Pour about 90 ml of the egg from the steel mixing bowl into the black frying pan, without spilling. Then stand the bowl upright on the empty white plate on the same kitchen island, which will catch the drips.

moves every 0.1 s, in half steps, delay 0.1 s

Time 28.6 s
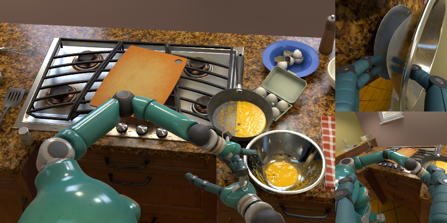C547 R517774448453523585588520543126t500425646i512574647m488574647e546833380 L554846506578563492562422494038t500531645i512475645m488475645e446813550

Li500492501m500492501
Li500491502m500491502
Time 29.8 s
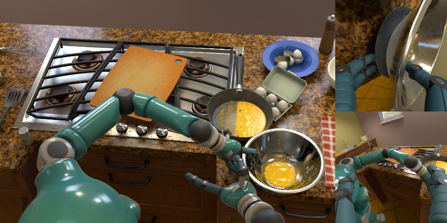C547 R517774448453523585588520543126t500425646i512574647m488574647e546833380 L552845507572569492569428493050t500531645i512463648m488464647e447809550

L481474503501500516500i500506499
L476466504503500519500i500506499m500504499
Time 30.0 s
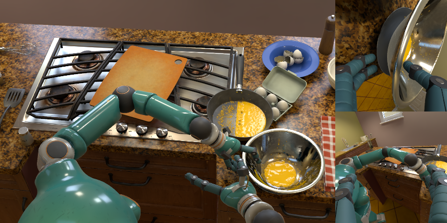C547 R517774448453523585588520543126t500425646i512574647m488574647e546832380 L549842507568573492573432493047t500531645i512466647m488468647e447806550

L475452505503500522500i500504499m500502500
L475438505504500527500
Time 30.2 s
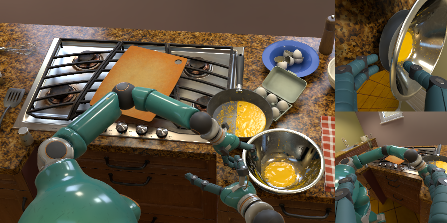C547 R517774448453523585588520543126t500425646i512574647m488574647e546832380 L546837508562579493578438492045t500531645i512469647m488469646e448801549

L479430502505500525500
L486428500504500524500
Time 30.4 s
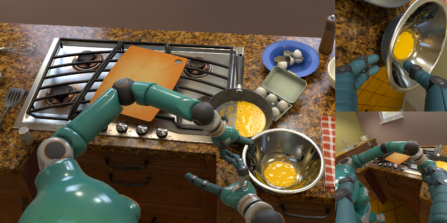C547 R517774448453523585588520543126t500425646i512574647m488574647e546832380 L544831508556583494583444492045t500531645i512469646m488470647e449797549

L493440500502500518500
L497460499502500511500
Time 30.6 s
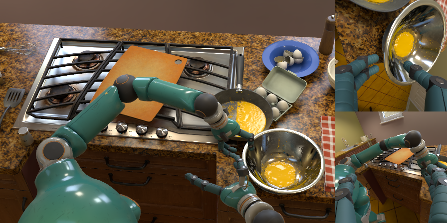C547 R517774448453523585588520543126t500425646i512574647m488574647e546832380 L543822508548588495587452491044t500531645i512470646m488470647e452789545

L498480501502500506500
L499492503
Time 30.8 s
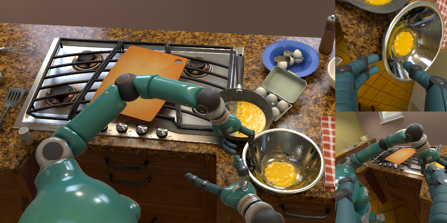C547 R517774448453523585588520543126t500425646i512574647m488574647e546833380 L542820508545589495589455491044t500531645i512470646m488470647e453787543

hold
hold
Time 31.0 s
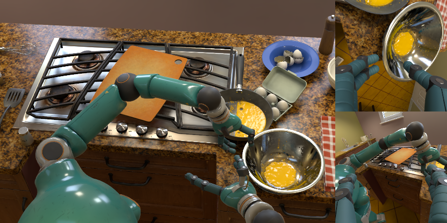C547 R517774448453523585588520543126t500425646i512574647m488574647e546833380 L542820508545589495589455491044t500531645i512470646m488470647e453787543

hold
hold
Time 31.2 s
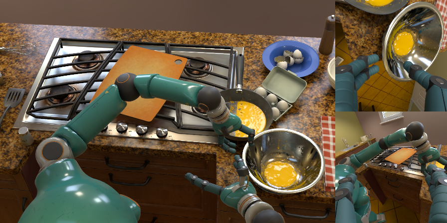C547 R517774448453523585588520543126t500425646i512574647m488574647e546833380 L542820508545589495589455491044t500531645i512470646m488470647e453787543

hold
hold
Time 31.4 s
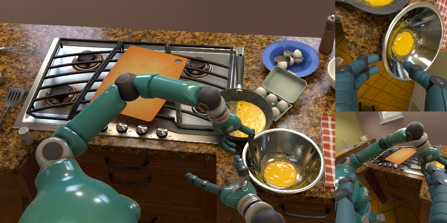C547 R517774448453523585588520543126t500425646i512574647m488574647e546832380 L542820508545589496589455491044t500531645i512470646m488470647e453787543

hold
hold
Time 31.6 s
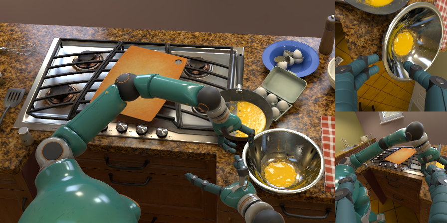C547 R517774448453523585588520543126t500425646i512574647m488574647e546832380 L542820508545589496589455491044t500531645i512470646m488470647e453787543

hold
hold
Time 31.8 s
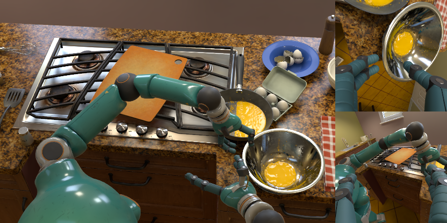C547 R517774448453523585588520543126t500425646i512574647m488574647e546832380 L542820508545589496589455491044t500531645i512470646m488470647e453787543

hold
hold
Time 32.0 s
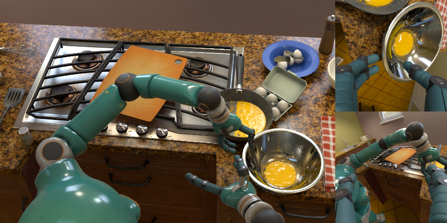C547 R517774448453523585588520543126t500425646i512574647m488574647e546832380 L542820508545589496589455491044t500531645i512470646m488470647e453787543

hold
hold
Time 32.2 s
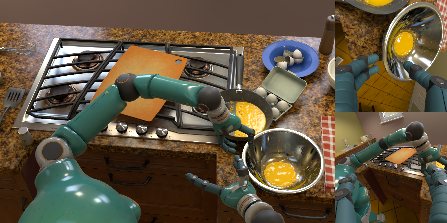C547 R517774448453523585588520543126t500425646i512574647m488574647e546832380 L542820508545589496589455491044t500531645i512470646m488470647e453787543

hold
hold
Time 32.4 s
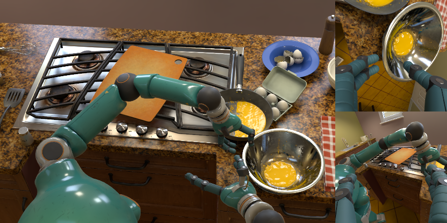C547 R517774448453523585588520543126t500425646i512574647m488574647e546832380 L542820508545589496589455491044t500531645i512470646m488470647e453787543

hold
hold
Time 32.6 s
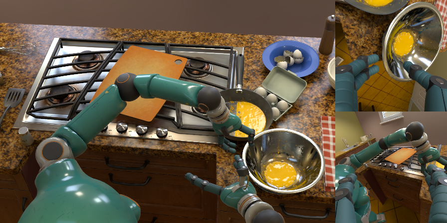C547 R517774448453523585588520543126t500425646i512574647m488574647e546832380 L542820508545589496589455491044t500531645i512470646m488470647e453787543

hold
hold
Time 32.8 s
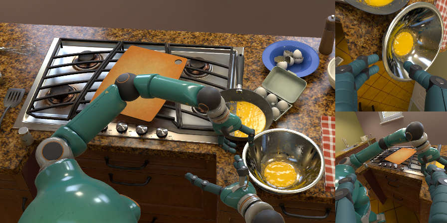C547 R517774448453523585588520543126t500425646i512574647m488574647e546832380 L542820508545589496589455491044t500531645i512470646m488470647e453787543

hold
hold
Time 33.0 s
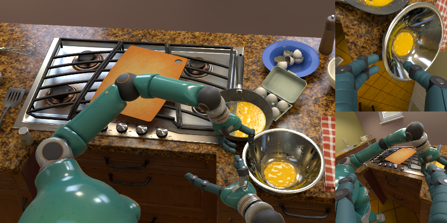C547 R517774448453523585588520543126t500425646i512574647m488574647e546832380 L542820508545589496589455491044t500531645i512470646m488470647e453787543

hold
hold
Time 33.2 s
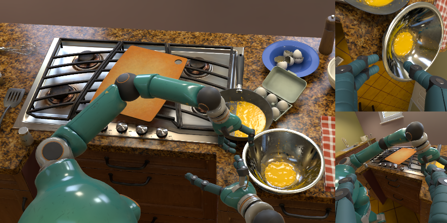C547 R517774448453523585588520543126t500425646i512574647m488574647e546832380 L542820508545589496589455491044t500531645i512470646m488470647e453787543

hold
hold
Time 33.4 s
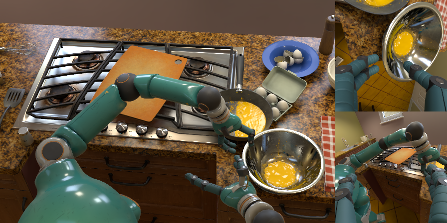C547 R517774448453523585588520543126t500425646i512574647m488574647e546832380 L542820508545589496589455491044t500531645i512470646m488470647e453787543

hold
hold
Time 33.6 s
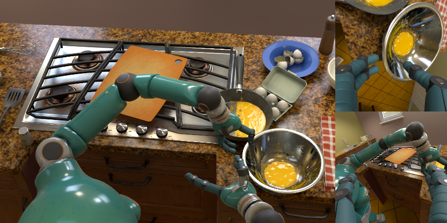C547 R517774448453523585588520543126t500425646i512574647m488574647e546832380 L542820508545589496589455491044t500531645i512470646m488470647e453787543

hold
hold
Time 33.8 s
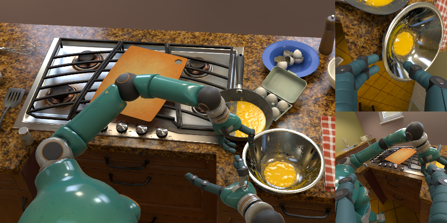C547 R517774448453523585588520543126t500425646i512574647m488574647e546832380 L542820508545589496589455491044t500531645i512470646m488470647e453787543

hold
hold
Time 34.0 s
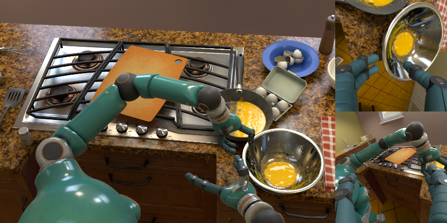C547 R517774448453523585588520543126t500425646i512574647m488574647e546832380 L542820508545589496589455491044t500531645i512470646m488470647e453787543

hold
hold
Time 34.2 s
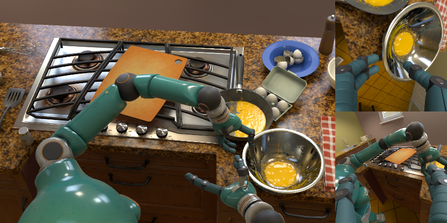C547 R517774448453523585588520543126t500425646i512574647m488574647e546832380 L542820508545589496589455491044t500531645i512470646m488470647e453787543

hold
hold
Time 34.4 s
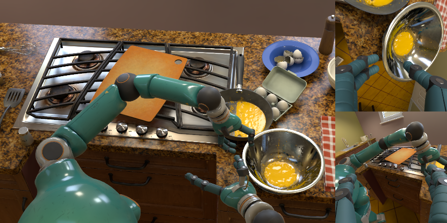C547 R517774448453523585588520543126t500425646i512574647m488574647e546832380 L542820508545589496589455491044t500531645i512470646m488470647e453787543

hold
hold
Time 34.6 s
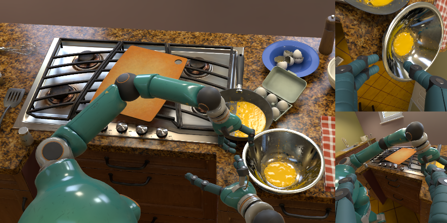C547 R517774448453523585588520543126t500425646i512574647m488574647e546832380 L542820508545589496589455491044t500531645i512470646m488470647e453787543

hold
hold
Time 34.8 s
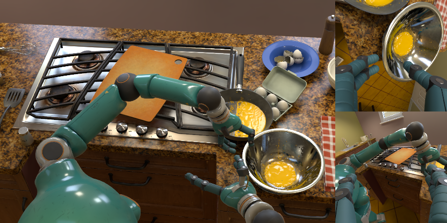C547 R517774448453523585588520543126t500425646i512574647m488574647e546832380 L542820508545589496589455491044t500531645i512470646m488470647e453787543

hold
hold
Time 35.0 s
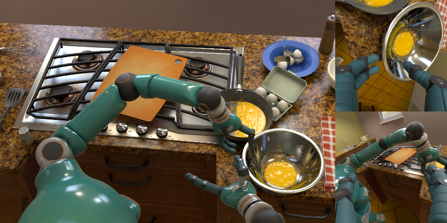C547 R517774448453523585588520543126t500425646i512574647m488574647e546832380 L542820508545589496589455491044t500531645i512470646m488470647e453787543

hold
hold
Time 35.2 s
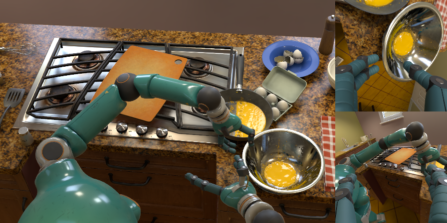C547 R517774448453523585588520543126t500425646i512574647m488574647e546832380 L542820508545589496589455491044t500531645i512470646m488470647e453787543

hold
hold
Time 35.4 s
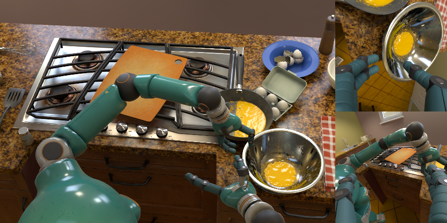C547 R517774448453523585588520543126t500425646i512574647m488574647e546832380 L542820508545589496589455491044t500531645i512470646m488470647e453787543

hold
hold
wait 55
done
